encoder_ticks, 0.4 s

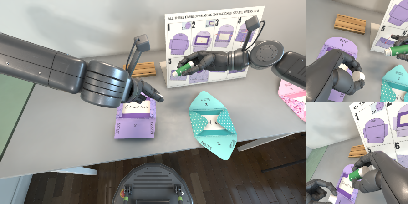R joints 88 64 -83 109 126 -36 42, 477 -110 176, -34 87 -37, 93 25 -27, 16, tips 12 37 124, 24 67 125, 4 68 124, -16 136 106, -36 119 90. L joints 119 31 -104 136 64 -67 163, 388 -16 144, 1 -71 -70, -78 -45 44, 17, tips 15 -29 124, 23 -59 125, 6 -62 124, -10 -43 56, -22 -42 51. Torso joints 185. Base. Head 0 49. Camera 148 -1 493, 53 0 -85, 0 -100 0
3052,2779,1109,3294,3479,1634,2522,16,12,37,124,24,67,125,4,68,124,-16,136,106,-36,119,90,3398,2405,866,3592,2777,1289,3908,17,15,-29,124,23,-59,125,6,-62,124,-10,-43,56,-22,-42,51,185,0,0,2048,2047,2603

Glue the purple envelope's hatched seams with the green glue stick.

3051,2759,1139,3256,3466,1541,2352,1,15,58,116,22,57,121,5,57,120,-16,136,106,-36,119,90,3448,2173,870,3544,2902,1131,3970,2,16,-42,121,22,-52,122,7,-56,122,-10,-43,55,-21,-42,51,188,0,0,2048,2048,2602
